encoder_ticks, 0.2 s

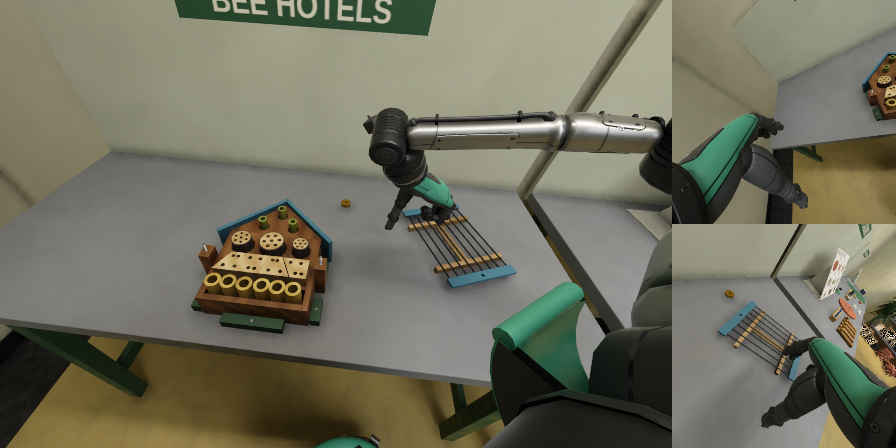R joints 120 72 -123 120 72 -109 147, 385 -386 142, 0 1 -100, -22 -98 -1, 94, tips 15 -8 124, 23 101 125, 6 101 125, -10 40 66, -21 39 60. L joints 107 85 -61 117 94 -91 24, 410 331 397, 0 0 -100, -99 16 0, 96, tips 15 12 123, 21 -106 124, 4 -106 125, -13 -107 122, -28 -104 102. Torso joints 272. Base. Head -28 39. Camera 117 -40 510, 62 -37 -69, -47 -88 5
3415,2870,648,3415,2871,805,3721,94,15,-8,124,23,101,125,6,101,125,-10,40,66,-21,39,60,3261,3011,1354,3378,3121,1012,2326,96,15,12,123,21,-106,124,4,-106,125,-13,-107,122,-28,-104,102,272,0,0,2048,1726,2494

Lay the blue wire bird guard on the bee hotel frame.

3421,2968,644,3361,2778,821,3579,94,15,-7,124,23,101,125,6,101,125,-10,40,66,-21,39,60,3261,3011,1353,3378,3121,1011,2326,96,15,12,123,21,-106,124,4,-106,125,-13,-107,122,-28,-104,102,272,0,0,2048,1727,2493
